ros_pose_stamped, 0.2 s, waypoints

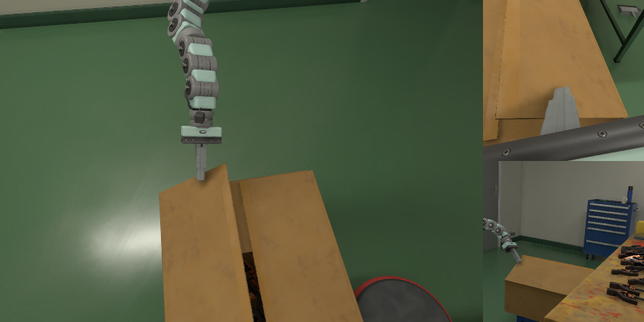R 693 53 683, 73 10 -68, 33 -92 22, 0. Base. Camera 1234 280 1586, -56 -11 -82, -19 98 0
pose: {position: {x: 0.6934, y: 0.0530, z: 0.6829}, orientation: {x: 0.893, y: 0.201, z: 0.401, w: 0.034}}
gripper: {position: 0.0000}
base: {forward: 0.0000, left: 0.0000, turn_left: 0.000}

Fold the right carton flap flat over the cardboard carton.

pose: {position: {x: 0.6883, y: 0.0693, z: 0.6410}, orientation: {x: 0.895, y: 0.200, z: 0.397, w: 0.031}}
gripper: {position: 0.0004}
base: {forward: -0.0001, left: 0.0000, turn_left: 0.000}
